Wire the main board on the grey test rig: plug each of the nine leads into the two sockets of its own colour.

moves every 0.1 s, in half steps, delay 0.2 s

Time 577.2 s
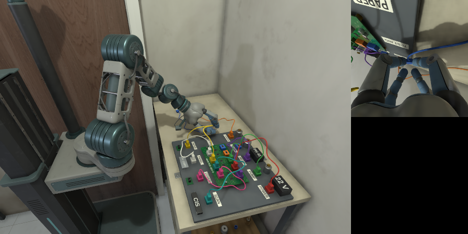C534 R541627417576565492531476592023t500478657i521500656m500520655r480500655e462532391

Rt500504498i494501497m500497499r503500499
Rt500505498i492501497m500495498r505500498
Ri492501497
Ri493501497
Ri493501497
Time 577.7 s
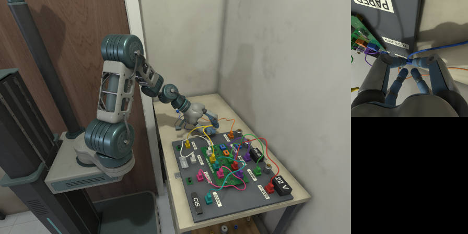C534 R541627417576565492531476592018t500478656i520500656m500516654r484500654e462532391

Ri493501497
hold
R500496500501502502500
R502480499507506512500
R507458498517512521500
R507440489534528518500i492501497m500499500r501500500
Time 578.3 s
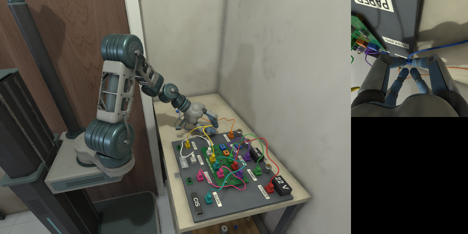C534 R541626417573567491534475591017t500478657i520500656m500515654r485500654e462531389

R507430483549544511500i492501497
R505426483554554509500i492501497
R505426481556556507500t500506498i490502496m500498499r502500499
R504434478554558507500t500507497i488502494m500496498r504500498
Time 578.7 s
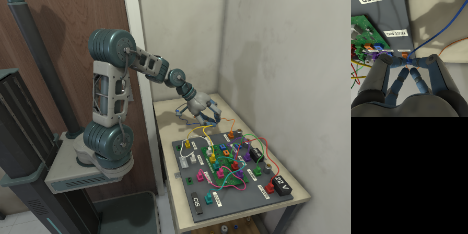C534 R542612414564577495560455566017t500478657i520500656m500514654r486500654e458526375

R502442471552560508500t500509496i487502493m500494497r506500497
R500456463551560510500t500510496i485502492m500493497r507500497
R496468455549560509500t500511495i483502491m500493496r507500496
R494476448549562509500i484502491
